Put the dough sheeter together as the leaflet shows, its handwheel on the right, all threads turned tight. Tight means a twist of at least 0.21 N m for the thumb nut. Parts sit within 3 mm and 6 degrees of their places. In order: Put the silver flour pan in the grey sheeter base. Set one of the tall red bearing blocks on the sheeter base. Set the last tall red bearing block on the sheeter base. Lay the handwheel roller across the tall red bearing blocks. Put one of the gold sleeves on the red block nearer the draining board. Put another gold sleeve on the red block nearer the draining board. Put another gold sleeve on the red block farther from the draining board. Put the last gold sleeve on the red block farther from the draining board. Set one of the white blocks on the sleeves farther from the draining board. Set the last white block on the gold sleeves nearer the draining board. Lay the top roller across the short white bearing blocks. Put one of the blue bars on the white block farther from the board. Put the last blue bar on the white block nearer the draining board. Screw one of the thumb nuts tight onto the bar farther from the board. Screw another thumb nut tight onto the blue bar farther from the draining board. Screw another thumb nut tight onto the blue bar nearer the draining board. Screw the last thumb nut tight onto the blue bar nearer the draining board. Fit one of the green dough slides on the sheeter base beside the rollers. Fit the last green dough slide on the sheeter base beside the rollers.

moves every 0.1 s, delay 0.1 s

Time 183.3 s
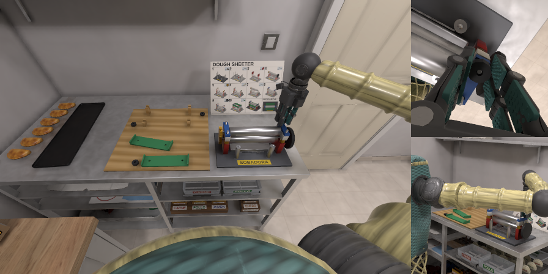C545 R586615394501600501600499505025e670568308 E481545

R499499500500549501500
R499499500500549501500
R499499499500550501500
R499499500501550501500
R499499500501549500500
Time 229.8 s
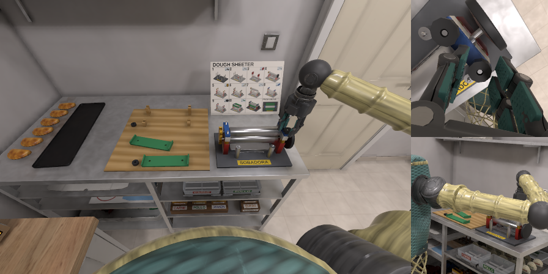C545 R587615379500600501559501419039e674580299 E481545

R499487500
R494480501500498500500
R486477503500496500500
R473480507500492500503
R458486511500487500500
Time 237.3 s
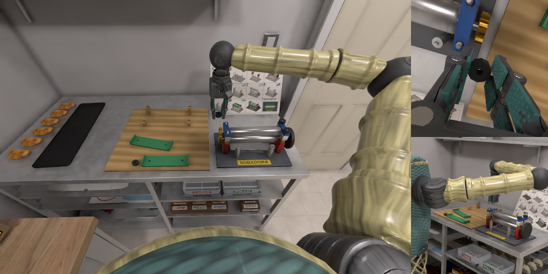C545 R519607394500600501401500486027e633553354 E481545

R517508495500490499500
R507506498500496499500
hold
hold
hold
hold
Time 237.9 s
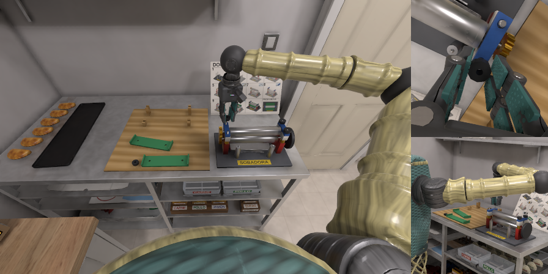C545 R524609393501600501403501477027e637555351 E481545

hold
R498500499
hold
R499499499
hold
hold
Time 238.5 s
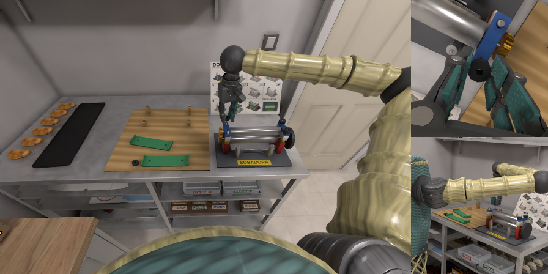C545 R524609392501600501403501477027e637554351 E481545

hold
R500502500
R500503500
R500504500500500501500
R500504499
R500504499
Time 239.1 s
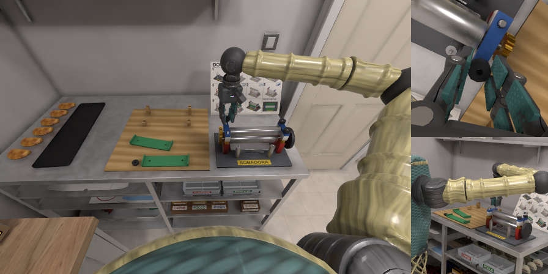C545 R524611392500600501403500477027e637555351 E481545

R499504500
R499504500
R499506500
R500505500
R500504500
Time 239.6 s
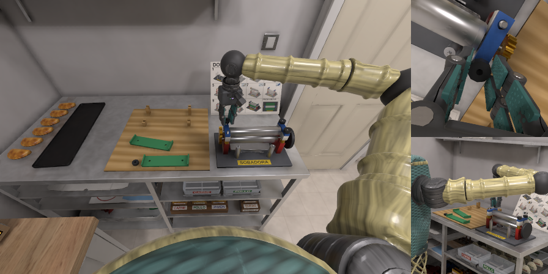C545 R524613392500600501403500477027e637556351 E481545

hold
hold
R500501500500521500500e500501500
R500500500500542500500
R500500500500549500500e499499500
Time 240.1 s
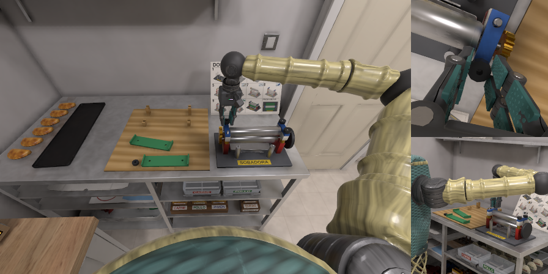C545 R524614392500600501400500508027e637556351 E481545

R500500500500550500500
R500500500500550500500e499497500
R500500500500550500500
R500500499500550500500e499498500
R500500499500550500500
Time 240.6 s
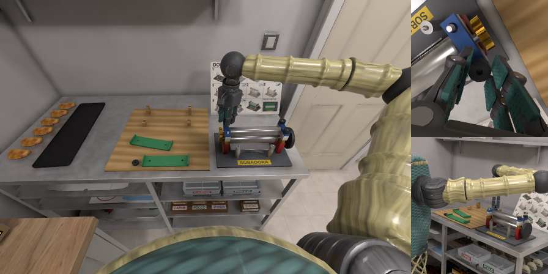C545 R524614392500600501449499586027e637554351 E481545

R500500499500549500500e500500500
R499500499500549500500
R499500499500549500500
R499500499500550500500e499497500
R499500499500550501500
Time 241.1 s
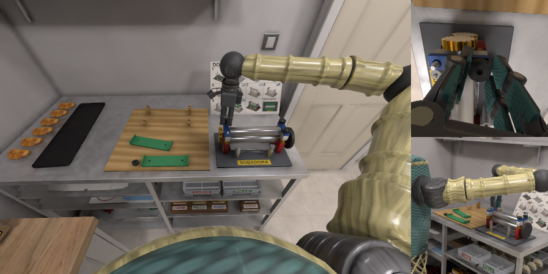C545 R524614392500600501539499592027e637552351 E481545

R499500499500549501500e501499499
R499500499500549500500
R499500499500549500500e499497500
R499500499500550501500
R499500499500550501500e500498499
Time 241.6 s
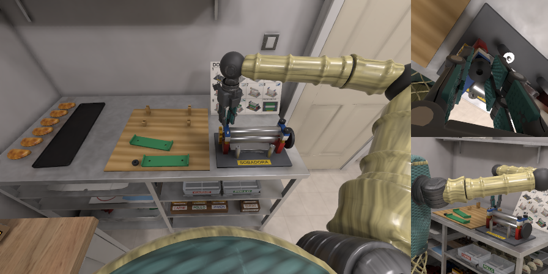C545 R524614392500600501598500522027e637551350 E481545

R498500500500549500500
R498500500500549501500e499499500
R498500500500550501500
R499500500500550500500e500499500
R499500500500549501500
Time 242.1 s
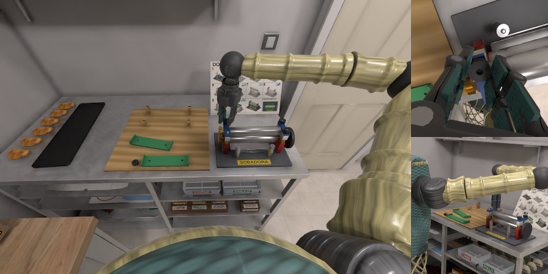C545 R524614392501600501575500434027e636549350 E481545

R499500500500549501500
R499500500500549500500e499497500
R499500501500549500510
R499500500501524500500
R498500500501483500500e501503500
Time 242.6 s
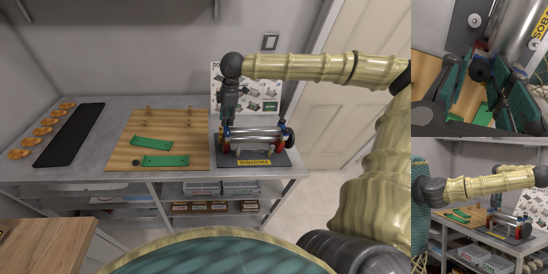C545 R524614392500600501506501400037e636547350 E481545

R499500499500458500500
R500499500500451500500e501504500
R500499499500450500500
R499500499500450500500e500505501
R499500499500450500500
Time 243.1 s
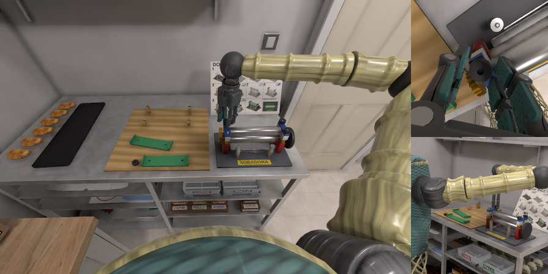C545 R524614392500600501581501442038e637549350 E481545

R500500499500451499500e501506501
R500499500500451499500
R500500500500450500500
R499500499500450500500e501503500
R500500499500451500500
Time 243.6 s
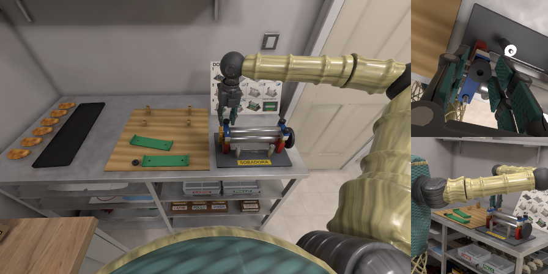C545 R524614392500600501595500532038e637551350 E481545

R500500500500451500500e499503501
R500499500500450500500
R499500500500450499500e499504502
R499499500501451500500
R500500499500451500500e501504500
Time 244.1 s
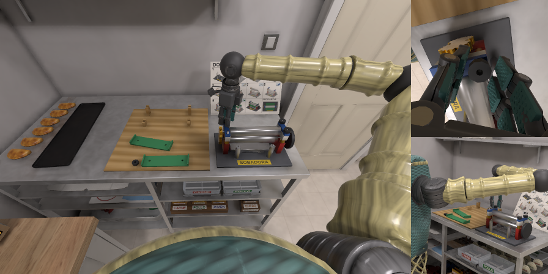C545 R524614392500600501530499596038e637553351 E481545

R500500499500450500500
R499500500500450500500e500504501
R499499500501451500500
R500500500501451500500
R500500499500450499500e500504501
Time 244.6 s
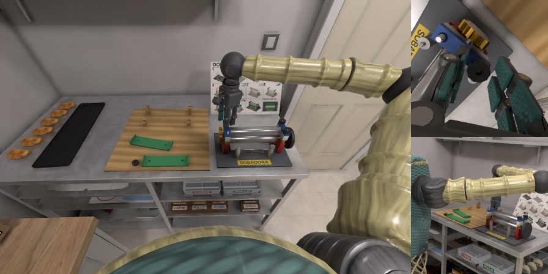C545 R524614392500600501440499580038e637554351 E481545

R499499499500450499500
R499500500500451500500
R499499500500451500500e501502500
R500500499500451500500
R499500500500450500500e500505501
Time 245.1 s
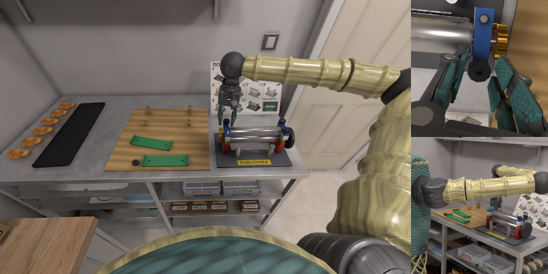C545 R524614392500600501400500498038e637556351 E481545

R499499500500450500500
R500500499500451500500
R500500499500451500500e500502500
R499500500500452499500
R499500500500467500500e500505501
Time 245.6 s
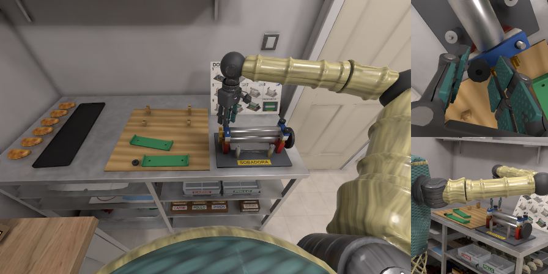C545 R524614392500600501443501418038e637557351 E481545

R499499500500487500500
hold
hold
R499500499500521500482
R500499499500542500500
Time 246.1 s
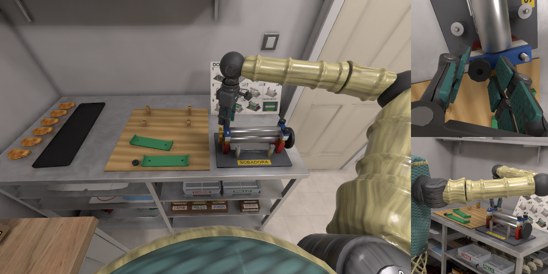C545 R524614392500600501442501419035e637557351 E481545

R500499499500549500500e501498499
R499499499501550500500
R499499499500550500500e499497500
R499499499500549500492
R499499499500549500500e500499500
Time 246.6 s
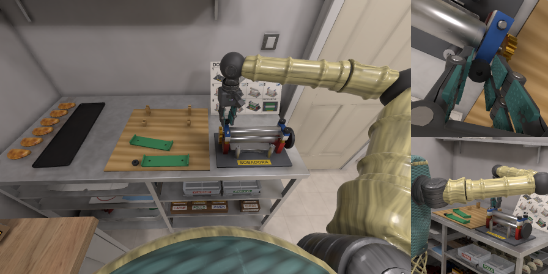C545 R524614392500600501400500499026e637555351 E481545

R499499499500550500500
R499499499500550500500e501497499
R499499499500549500500
R499499499500549500500e500500500
R499499499500550501500
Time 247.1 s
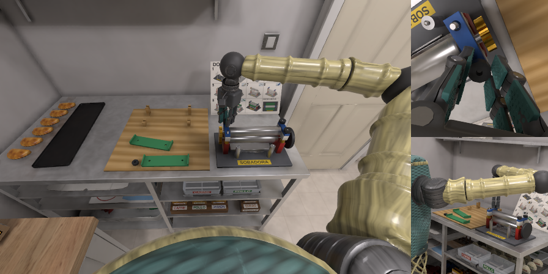C545 R524614392500600501441500581026e637554351 E481545

R499499499500550501500
R499499499500549500500e499497500
R499499499500549500500
R499499499500550500500e500499500
R499499499500550500500
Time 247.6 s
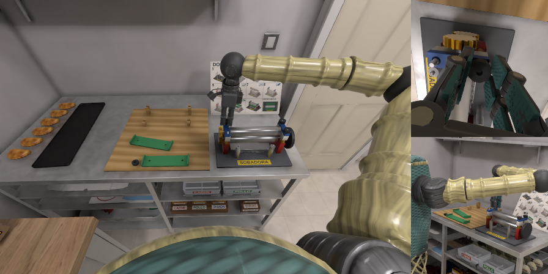C545 R524614392500600501531499595026e637553351 E481545

R499499499500549500500
R499499499500549500500e499498500
R499499499500550500500
R499499499500550500500e499498500
R499499499500550500500
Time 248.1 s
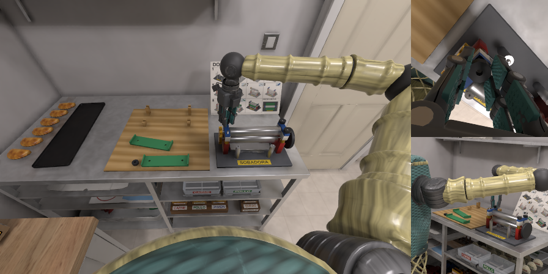C545 R524614392500600501595500530026e637551350 E481545

R499499499500550500500e501497499
R499499499500549500500
R499499499500549500500e500499500
R499499499500550500500
R499499499500550501500
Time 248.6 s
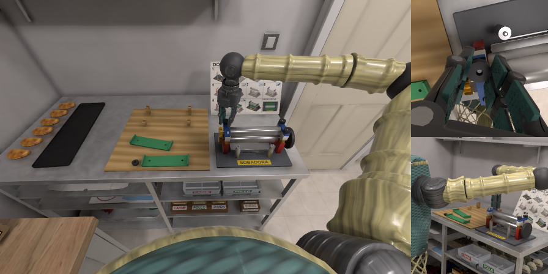C545 R524614392500600501580500440026e636549350 E481545

R499499499500549500500e499498500
R499499499500549500500
R499499499500550501500e500498499
R499499499500537500512
R499499499500499500500
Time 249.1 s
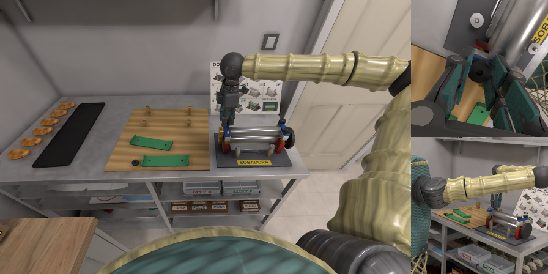C545 R524614392501600501506501400026e636548350 E481545

R499499499500466501500e502503499
R499499500500452500500
R500500500500450500500e501506501
R500500500500450500500
R500500499500451500500e501504500
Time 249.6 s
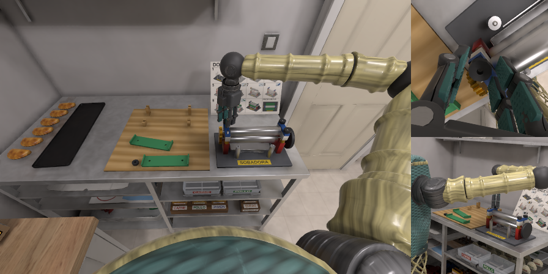C545 R524614392500600501577500436038e637549350 E481545

R499499500501451500500
R499500500500450500500e500505501
R500499500500450499500
R500500500500451499500e501504501
R499500499500451500500
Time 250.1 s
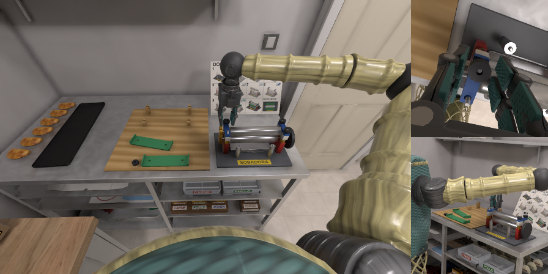C545 R524614392500600501597500525038e637551350 E481545

R499500499500450500500
R499499500500450500500e502505500
R499499500500451500500
R500500500500451500500
R500500499501450500500e500503500
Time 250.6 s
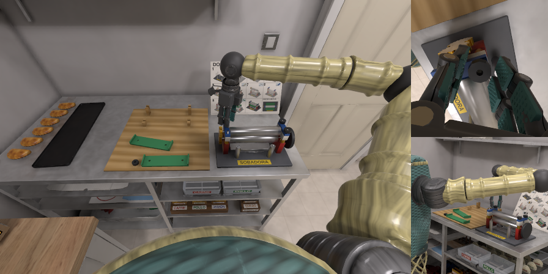C545 R524614392500600501536500593038e637552350 E481545

R499500499501450500500
R499500499500451499500e501504501
R500499500500451499500
R500500500500451500500
R499500499500450500500e501503500
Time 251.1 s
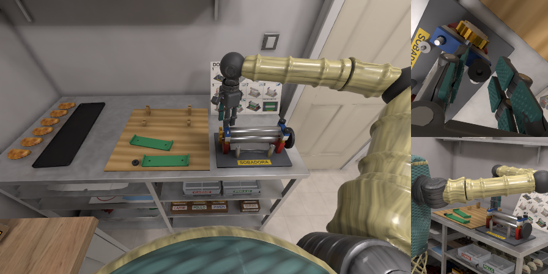C545 R524614392500600501445499584038e637554351 E481545

R499499499500450500500
R499500500500451500500e500505501
R500500500500451500500
R500500499500450500500
R499499499500450500500e499503501
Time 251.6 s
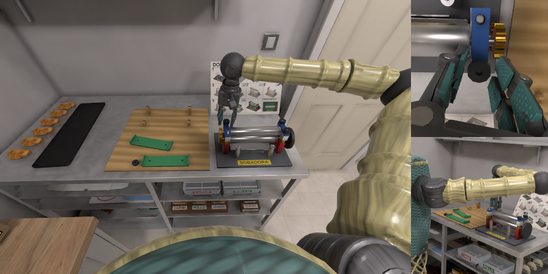C545 R524614392500600501400500504038e637556351 E481545

R499499500501451500500
R500500500501451500500e500504500
R500500500500451499500
R500500500500450499500e500503501
R499499500500460500500
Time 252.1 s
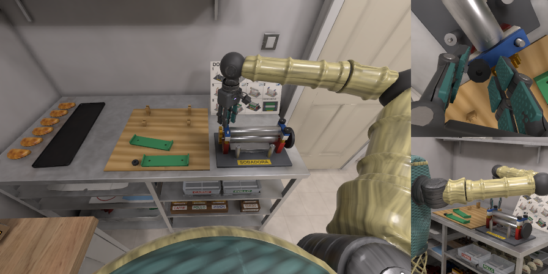C545 R524614392500600501438501421038e637557351 E481545

R499500499500480500500
hold
hold
R500499500500521500482
R500499500500542500500e500500500
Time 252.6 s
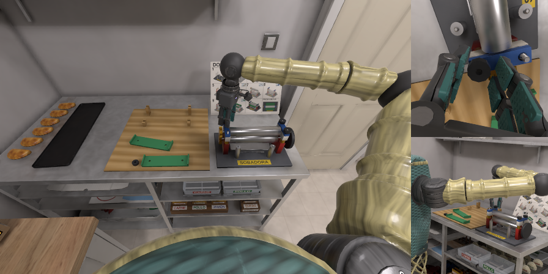C545 R524614392500600501442501418035e637557351 E481545

R499499499500549500500
R499499499500550500500
R499499499500550500500e501497499
R499499499500549500492
R499499499500549501500e501499499
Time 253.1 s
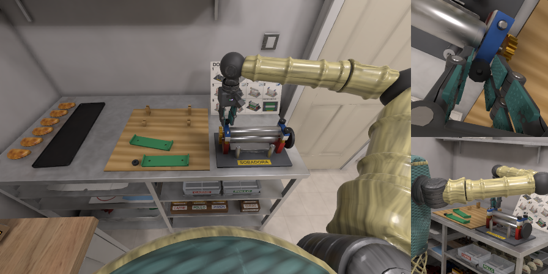C545 R524614392500600501400500499026e637555351 E481545

R499499499500550501500
R499499499500550500500e500499500
R499499499500549500500
R499499499500549501500
R499499499500550501500e501500499
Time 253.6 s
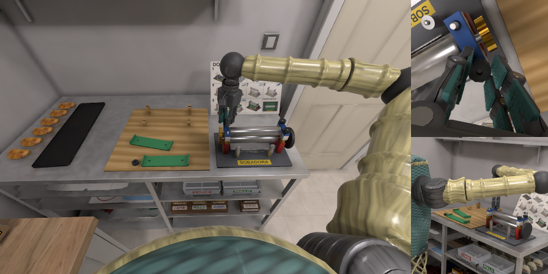C545 R524614392500600501440499580026e637554351 E481545

R499499499500550500500
R499499499500550500500
R499499499500550500500e501497499
R499499499500549500500
R499499499500549500500e500499500
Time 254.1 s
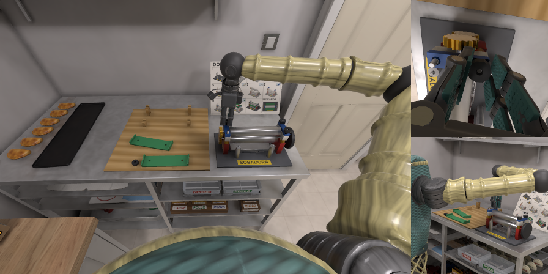C545 R524614392500600501531499595026e637553351 E481545

R499499499500549500500
R499499499500550500500e499498500
R499499499500550500500
R499499499500549500500e499498500
R499499499500549500500
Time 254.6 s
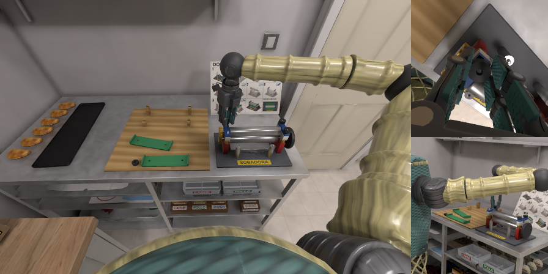C545 R524614392500600501595500531026e637551350 E481545

R499499499500550500500e501497499
R499499499500550500500
R499499499500550500500e499498500
R499499499500550500500
R499499499500549500500e501498499
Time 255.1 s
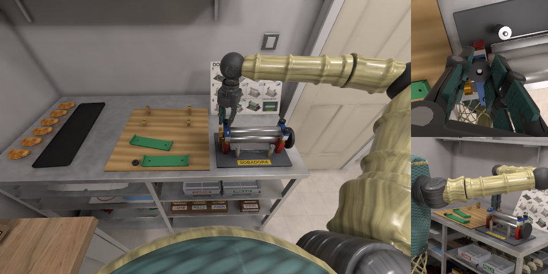C545 R524614392500600501580500440026e636549350 E481545

R499499499500549500500
R499499499500550500500e501497499
R499499499500550500500
R499499499500537500512
R499499499500499500500e501502500
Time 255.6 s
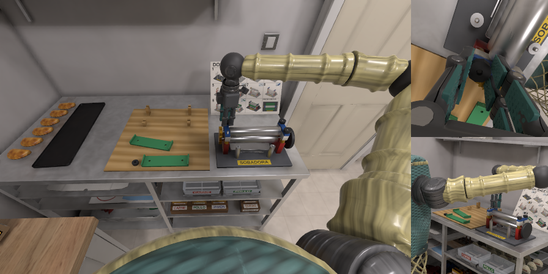C545 R524614392500600501506501400026e636547350 E481545

R499499499500465500500e501506501
R500500500500452500500
R500500500500450500500e501504500
R499500500500451500500
R499500500501451500500e499504501
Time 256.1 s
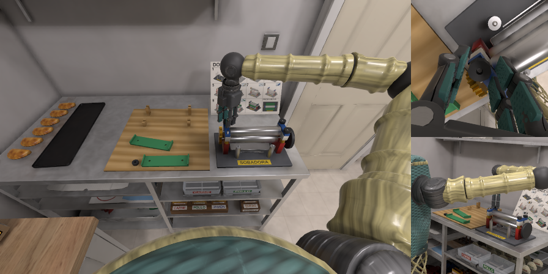C545 R524614392500600501577500436038e637549350 E481545

R499499500501450500500
R500500499500450499500e501505501
R500500499500451499500
R500500500500451500500
R499499500500450500500e501503500
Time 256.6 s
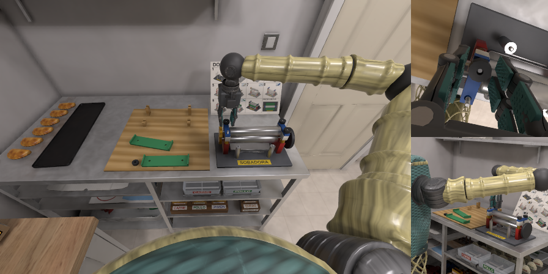C545 R524614392500600501597500525038e637551350 E481545

R499499499500450500500
R499500500500451500500e500504501
R500500500500451500500
R500500499500451499500e500504501
R499499499501450500500
